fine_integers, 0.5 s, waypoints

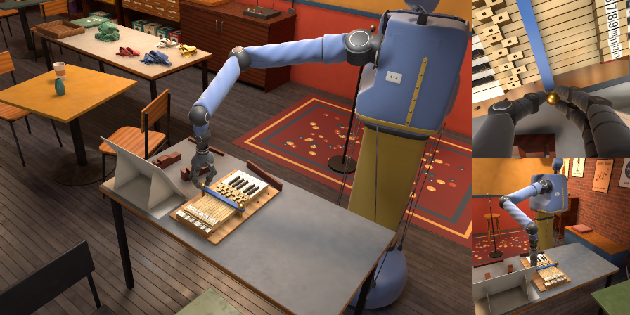R 634 -752 96, 0 0 -100, 84 -54 0, 15, tips 0 -20 177, 15 17 178, -15 18 178. Base. Camera 1999 87 1293, -75 -37 -55, -45 89 2
63407,-75172,9585,-27523,-15124,14,1517,0,-1980,17696,1517,1750,17806,-1517,1823,17826,0,0,0

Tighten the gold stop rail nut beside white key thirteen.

63550,-75064,9565,-30994,-5136,-33,20,0,-1032,17344,1517,1098,17585,-1517,1028,17537,-5,-8,-2
